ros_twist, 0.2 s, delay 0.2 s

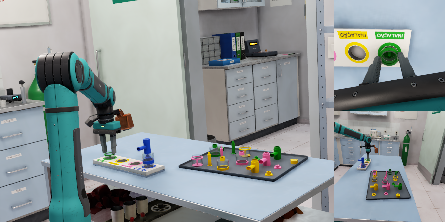R 547 351 55, 0 0 -100, -15 99 0, 38. Camera -708 -1081 530, 74 65 -17, 64 -76 -8

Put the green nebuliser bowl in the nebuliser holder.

twist: {linear: {x: 0.000, y: 0.002, z: -0.002}, angular: {x: 0.00, y: 0.00, z: 0.00}}
gripper: {position: 0.051}
